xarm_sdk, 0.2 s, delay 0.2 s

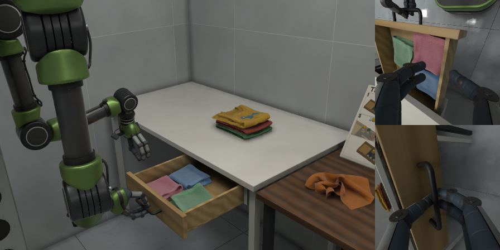R 346 -31 703, 79 -5 -61, -61 4 -79, 0, tips 0 -11 145, 12 6 146, -12 6 146. L 453 149 802, 9 -48 -87, -1 88 -48, 40, tips 0 29 146, 12 -28 147, -12 -28 146. Base. Camera -182 -1034 1479, 55 74 -38, 79 -61 -5
right.set_servo_cartesian([346.4, -31.1, 703.1, -127.4, 0.4, -93.6])
right.set_gripper_position(0)
right.move_thumb(0.0, -10.7, 145.4)
right.move_index(11.5, 5.6, 145.6)
right.move_middle(-11.5, 5.7, 145.6)
left.set_servo_cartesian([453.1, 148.9, 802.1, -151.2, 4.0, -177.0])
left.set_gripper_position(272)
left.move_thumb(0.0, 29.3, 145.7)
left.move_index(11.5, -28.3, 147.1)
left.move_middle(-11.5, -28.0, 146.4)
base.move(0.0, 0.0, 0.0)

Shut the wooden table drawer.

right.set_servo_cartesian([345.9, -31.1, 702.9, -127.4, 0.4, -93.6])
right.move_thumb(0.0, 13.3, 132.4)
right.move_index(11.5, -9.4, 137.6)
right.move_middle(-11.5, -9.3, 137.6)
left.set_servo_cartesian([453.0, 148.8, 802.2, -151.3, 4.0, -177.1])
left.set_gripper_position(269)
left.move_thumb(0.0, 29.6, 145.6)
left.move_index(11.5, -28.2, 147.1)
left.move_middle(-11.5, -27.9, 147.1)
